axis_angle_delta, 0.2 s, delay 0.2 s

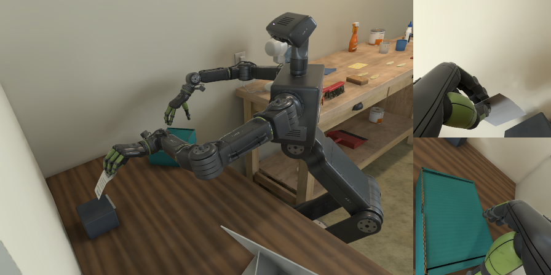R 597 -28 134, 4 13 -99, 48 87 13, 96, tips 15 -12 123, 21 106 124, 4 106 125, -12 106 122, -27 103 103. L 589 506 201, 41 67 -62, -33 -53 -78, 0, tips 15 -42 123, 21 -53 123, 4 -56 123, -12 -52 121, -28 -55 109. Base. Camera -109 1133 778, 38 -78 -49, -92 -38 -10

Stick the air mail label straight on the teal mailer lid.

right position: 0.1 -0.3 -0.1; thumb: 0.0 0.0 0.0; index: 0.0 0.0 0.0; middle: 0.0 0.0 0.0; ring: 0.0 0.0 0.0; little: 0.0 0.2 0.0
left position: -0.1 -1.2 0.0; rotation: 0.15 -0.20 -0.97 1.8; thumb: 0.1 -0.6 -0.2; index: 0.0 0.5 -0.1; middle: 0.0 0.2 -0.1; ring: 0.0 0.0 0.0; little: 0.0 0.0 0.0
base: 0.0 0.0 0.0
